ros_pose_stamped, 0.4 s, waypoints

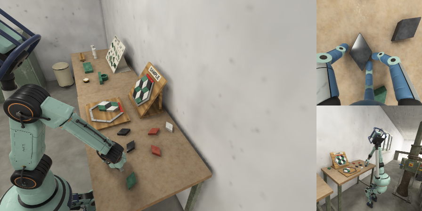R 327 -24 19, 10 38 -92, 92 -39 -6, 46, tips 0 -62 147, 13 8 147, -13 7 146. Base. Camera 278 -595 871, 33 70 -63, 91 -41 3
pose: {position: {x: 0.3270, y: -0.0236, z: 0.0190}, orientation: {x: -0.819, y: -0.537, z: -0.151, w: 0.135}}
gripper: {position: 0.0455}
thumb: {thumb_x: 0.0000, thumb_y: -0.0620, thumb_z: 0.1468}
index: {index_x: 0.0128, index_y: 0.0081, index_z: 0.1468}
middle: {middle_x: -0.0133, middle_y: 0.0073, middle_z: 0.1463}
base: {forward: 0.0000, left: 0.0000, turn_left: 0.000}

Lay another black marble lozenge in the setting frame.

pose: {position: {x: 0.3268, y: -0.0235, z: 0.0191}, orientation: {x: -0.819, y: -0.537, z: -0.151, w: 0.135}}
gripper: {position: 0.0327}
thumb: {thumb_x: 0.0000, thumb_y: -0.0520, thumb_z: 0.1468}
index: {index_x: 0.0088, index_y: 0.0051, index_z: 0.1468}
middle: {middle_x: -0.0090, middle_y: 0.0054, middle_z: 0.1466}
base: {forward: -0.0003, left: 0.0010, turn_left: -0.001}
